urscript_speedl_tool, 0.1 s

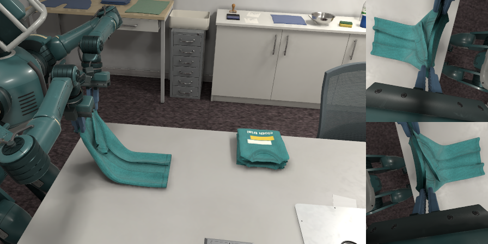R -301 620 987, 2 96 26, 100 0 -8, 7. L -290 619 1128, -1 97 -26, -100 1 9, 8. Base. Camera 1559, 2 51 86, 100 -3 0

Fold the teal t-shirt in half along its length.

speedl(in_tool([0.001, 0.047, 0.018, 0.11, -0.04, 0.03]), a=5) # right
rq_move(236) # right
speedl(in_tool([-0.004, -0.045, 0.010, -0.08, -0.03, -0.02]), a=5) # left
rq_move(237) # left
set_base([0.000, 0.000, 0.00])
